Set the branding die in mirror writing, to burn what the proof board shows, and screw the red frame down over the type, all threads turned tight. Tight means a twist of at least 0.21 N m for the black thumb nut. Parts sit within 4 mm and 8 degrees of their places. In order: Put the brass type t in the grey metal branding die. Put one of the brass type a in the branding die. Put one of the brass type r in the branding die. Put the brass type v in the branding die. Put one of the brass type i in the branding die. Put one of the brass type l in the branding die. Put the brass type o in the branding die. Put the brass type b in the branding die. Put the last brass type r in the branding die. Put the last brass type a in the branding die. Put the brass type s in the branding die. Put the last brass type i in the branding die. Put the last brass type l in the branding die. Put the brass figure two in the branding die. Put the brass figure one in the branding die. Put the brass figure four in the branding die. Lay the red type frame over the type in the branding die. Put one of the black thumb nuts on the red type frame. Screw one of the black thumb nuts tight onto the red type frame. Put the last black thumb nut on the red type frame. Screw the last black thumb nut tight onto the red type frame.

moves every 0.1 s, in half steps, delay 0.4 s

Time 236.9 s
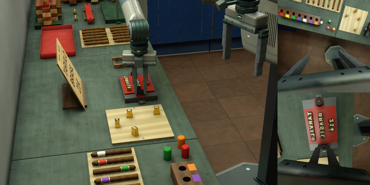C528 R496721656500600501600500492026e489632738 L574651565500600500449500586128e642602517

hold
hold
R502496501
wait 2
R502496501500546500500e500494496
R502496501500590500500
R502496501500628500500
R502496501500644500500
R503496499500650500500e499502497
R503496499500652500500
R503496499500652500500
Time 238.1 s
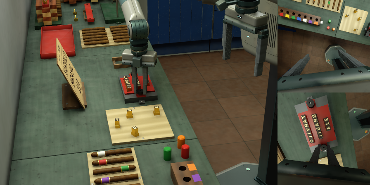C528 R496721656500600501594500466026e489631738 L574651565500600500449500586128e642602517

R503496499500652500500e499500497
R503496499500652500500
R503496499500652500500
R503496499500652500500e499502497
R503496499500652500500
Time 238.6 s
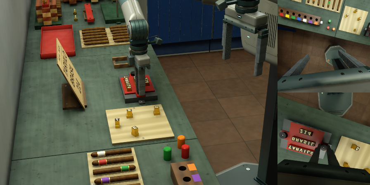C528 R496721656501600500522500402026e489632738 L574651565500600500449500586128e642602517

R503496499500652500500
R503496499500652500500e499500493
R503496499500654500500
R503496499500654500500
R503496499500654500500e499500493
